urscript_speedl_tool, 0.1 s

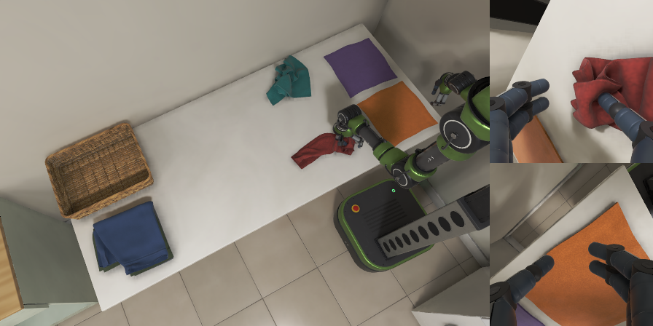R 850 1458 886, 0 100 0, -11 0 -99, 39, tips 0 -28 145, 12 27 147, -12 27 147. L 456 1513 678, 54 82 -22, -76 58 30, 56, tips 0 40 146, 12 -33 147, -12 -33 147. Base. Camera 1560, -3 93 36, 100 3 0

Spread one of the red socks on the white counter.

speedl(in_tool([0.000, 0.000, 0.000, 0.00, 0.00, 0.00]), a=5) # right
rq_move(176) # right
set_thumb([0.000, 0.000, 0.000]) # right
set_index([0.000, 0.000, 0.000]) # right
set_middle([0.000, 0.000, 0.000]) # right
speedl(in_tool([0.000, -0.017, -0.039, -0.40, -0.04, 0.02]), a=5) # left
rq_move(141) # left
set_thumb([0.000, -0.017, 0.005]) # left
set_index([0.000, 0.000, 0.000]) # left
set_middle([0.000, 0.000, 0.000]) # left
set_base([0.000, 0.000, 0.00])
